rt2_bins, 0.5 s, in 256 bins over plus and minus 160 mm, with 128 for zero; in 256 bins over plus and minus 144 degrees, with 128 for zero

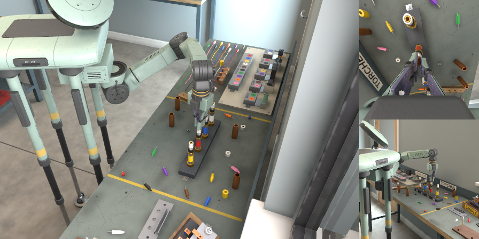R 581 -272 1025, 0 0 -100, -77 64 1, 6. Base. Camera 444 -1230 1854, 5 76 -64, 100 -6 0

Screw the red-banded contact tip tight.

0 129 128 128 128 128 71 247 128 128 128
